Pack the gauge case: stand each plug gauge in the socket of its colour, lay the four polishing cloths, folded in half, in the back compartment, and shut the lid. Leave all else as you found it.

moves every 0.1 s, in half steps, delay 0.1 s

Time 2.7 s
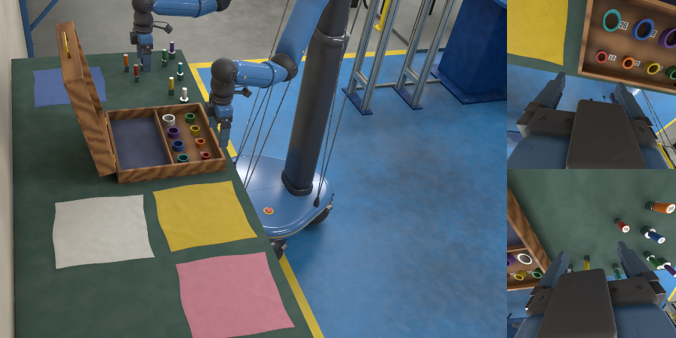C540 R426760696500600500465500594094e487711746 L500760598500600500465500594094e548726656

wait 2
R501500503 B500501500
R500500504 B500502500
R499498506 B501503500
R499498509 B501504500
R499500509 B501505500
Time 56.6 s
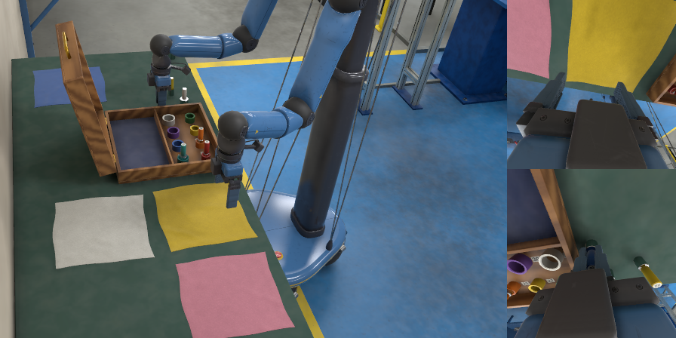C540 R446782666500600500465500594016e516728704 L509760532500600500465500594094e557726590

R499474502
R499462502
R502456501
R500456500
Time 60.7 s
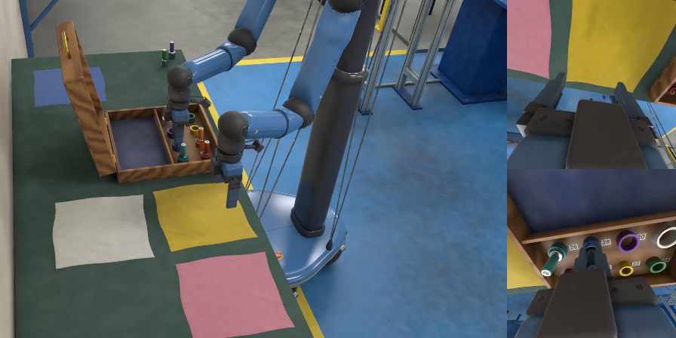C540 R467778611500600500465500594016e513717677 L509760532500600500465500594094e557726590

hold
hold
R499502502500500500524
hold
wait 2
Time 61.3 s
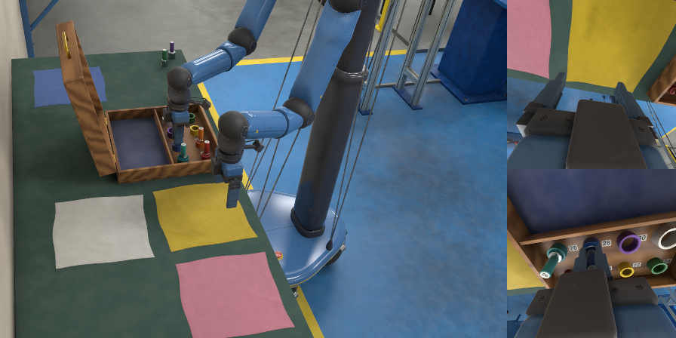C540 R467779611500600500465500594016e513717677 L509760532500600500465500594094e557725590

hold
R500500500
hold
hold
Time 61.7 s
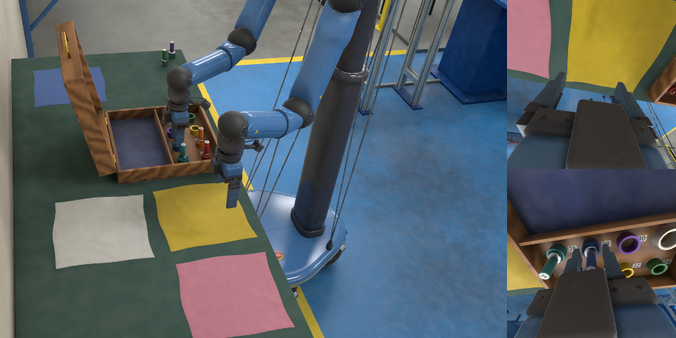C540 R467779611500600500465500594040e513717677 L509760532500600500465500594094e557726590

hold
R502476501
R502452501
R500438504
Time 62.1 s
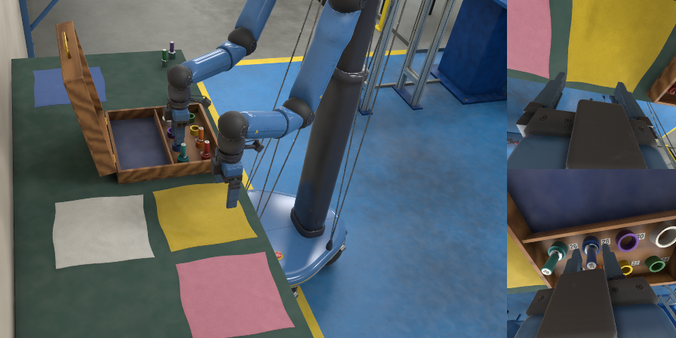C540 R467775611500600500465500594040e513717677 L509760532500600500465500594094e557726590

R497438512
R491458539
R486484571
R482498589
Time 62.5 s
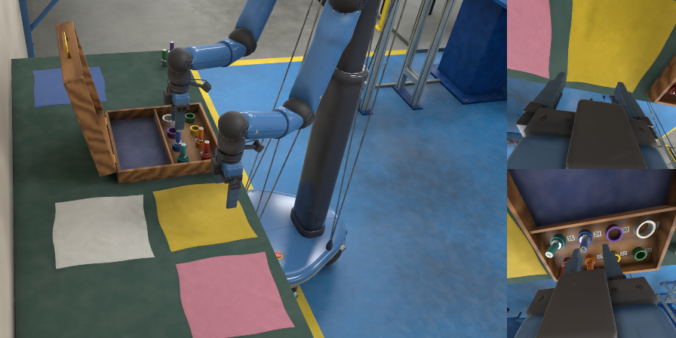C540 R466765617500600500465500594040e513719679 L509760532500600500465500594094e557725590

R481502596
R481502600
R480502602500500500503
R480502602
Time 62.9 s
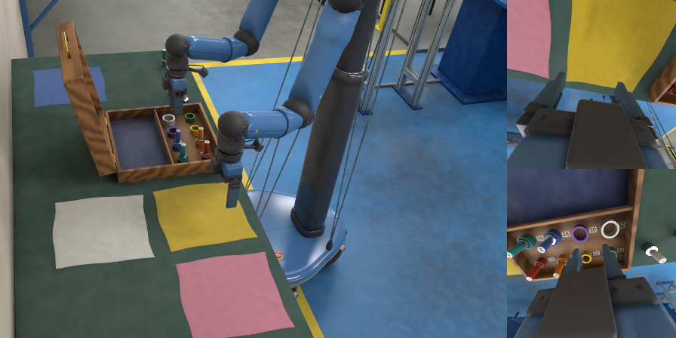C540 R462765639500600499465501594040e516725692 L509760532500600500465500594094e557726590

R480502602
R480502602
R480502602
R479502599
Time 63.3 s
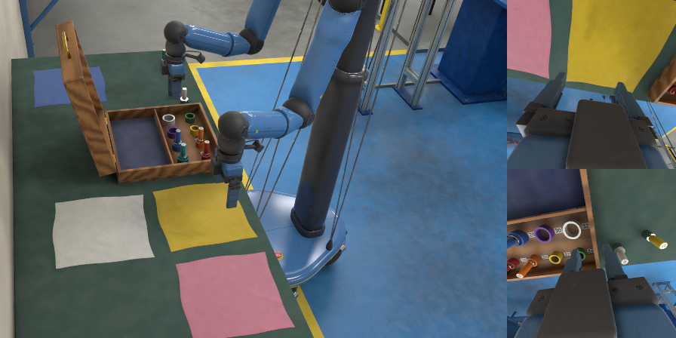C540 R458765662500600499465501594043e521729704 L509760532500600500465500594094e557725590

R481502596
R481502591
R483502585
R484502579
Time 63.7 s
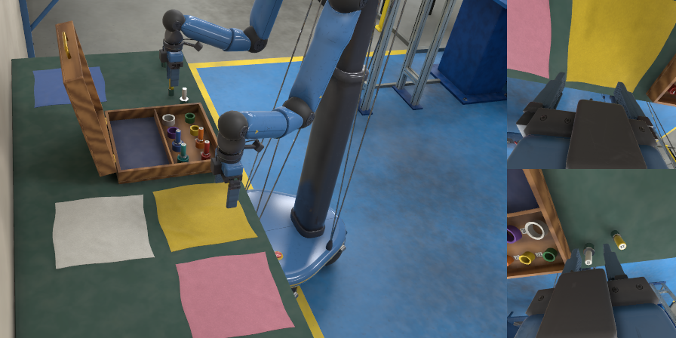C540 R454766683500600499465501594043e524731711 L509760532500600500465500594094e557725590

R486504568
R491520548
R494536526
R498544511
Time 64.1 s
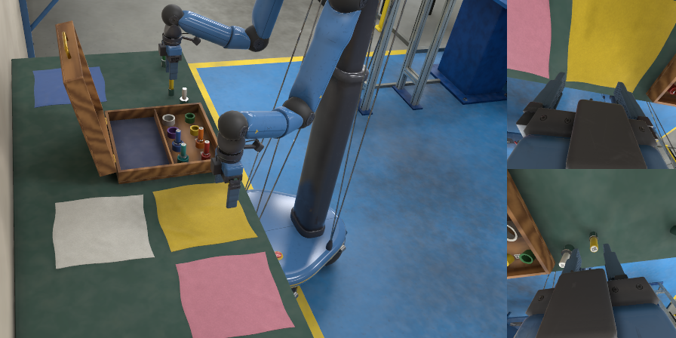C540 R451769696500600499465501594043e526731714 L509760532500600500465500594094e557725590

R499544502
R500540500
R501532498
R500526500
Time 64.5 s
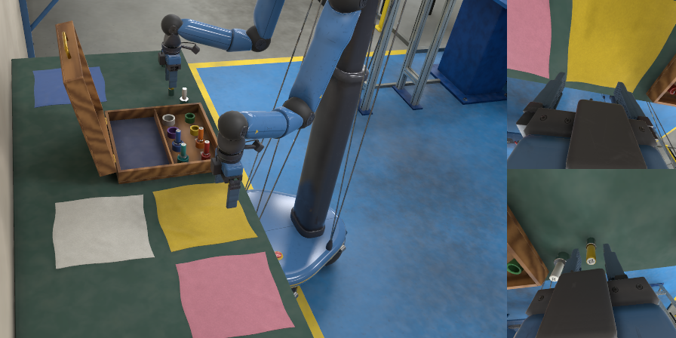C540 R451778696500600500465500594043e528731715 L509760532500600500465500594094e557726590

R500518500
R500508500
hold
R500500500
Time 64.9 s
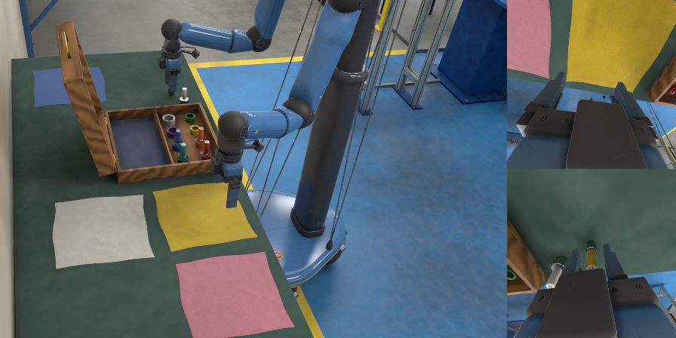C540 R451782696500600500465500594043e528731715 L509760532500600500465500594094e557726590

R500500500500500500460
R502500501500500500460
R500500500500500500460
R500500500500500500460
R500498500
hold
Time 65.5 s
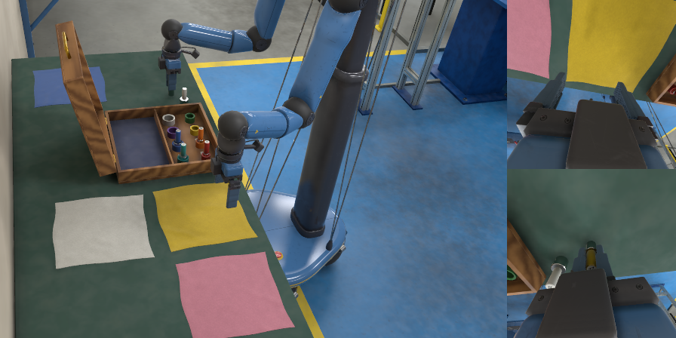C540 R451782696500600500465500594017e528731715 L509760532500600500465500594094e557726590

hold
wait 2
R500484500
R500468500
R501458498
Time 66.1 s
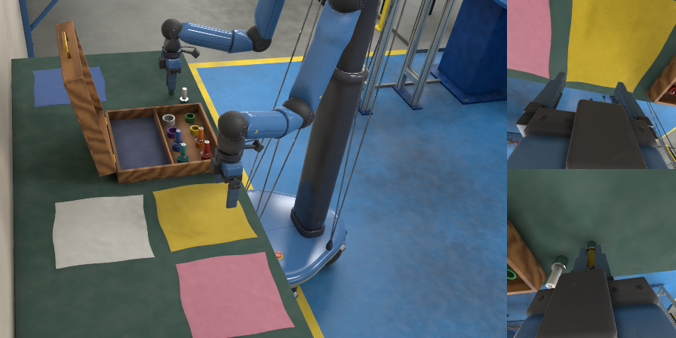C540 R451781696500600500465500594016e528731715 L509760532500600500465500594094e557726590

R500452496
R496452484
R491458472
R488470461
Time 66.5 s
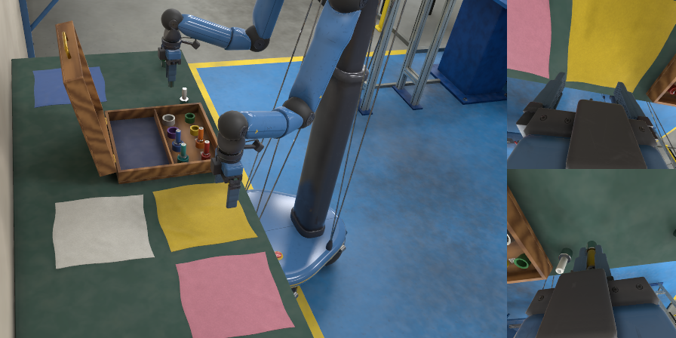C540 R451771695500600500465500594016e526731714 L509760532500600500465500594094e557726590

R489482456
R488488461
R490492469
R495494481
